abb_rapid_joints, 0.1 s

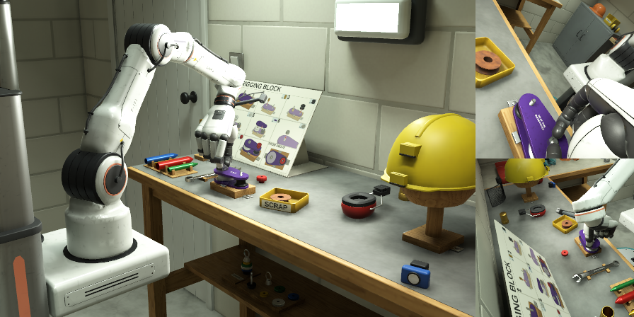R joints -19 32 82 -54 129 122, 536 107 58, 0 -1 -100, -85 -52 1, 2, tips 24 50 154, 26 82 157, 9 64 89, -14 61 79, -31 59 73. Torso joints 457. Base. Camera -511 -1127 533, 64 72 -26, 74 -67 -1
MoveAbsJ [-18.6,31.7,82.0,-54.4,129.1,121.8], vmax, fine, tool0;
g_MoveTo 1.7;
Set_thumb [23.8,50.0,153.7];
Set_index [25.5,82.3,156.5];
Set_middle [8.8,63.8,89.2];
Set_ring [-14.1,60.9,79.4];
Set_little [-31.1,59.3,72.5];
Set_torso [457.2];
Set_base [0.0,0.0,0.0];

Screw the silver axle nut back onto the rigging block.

MoveAbsJ [-15.9,33.2,79.7,-49.5,131.1,129.6], vmax, fine, tool0;
g_MoveTo 0.0;
Set_thumb [25.4,56.0,150.9];
Set_index [27.0,73.2,151.6];
Set_ring [-14.3,61.3,79.0];
Set_little [-30.3,58.7,72.6];
Set_base [-0.1,-0.1,0.0];
